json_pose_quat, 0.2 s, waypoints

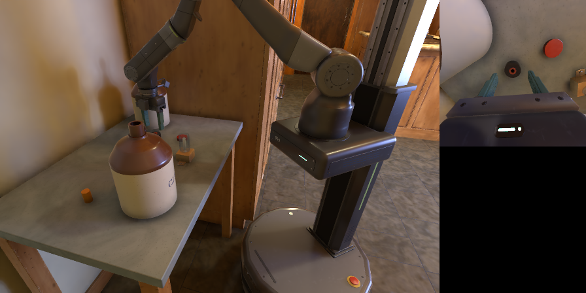R 532 -395 59, -1 0 -100, -61 79 0, 66. Camera 631 510 460, -34 -80 -50, -92 39 0
{"arm": {"position": [0.532, -0.395, 0.059], "rotation": [0.002, 0.322, -0.947, -0.002], "gripper": 0.066}}

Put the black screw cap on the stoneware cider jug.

{"arm": {"position": [0.531, -0.395, 0.044]}}
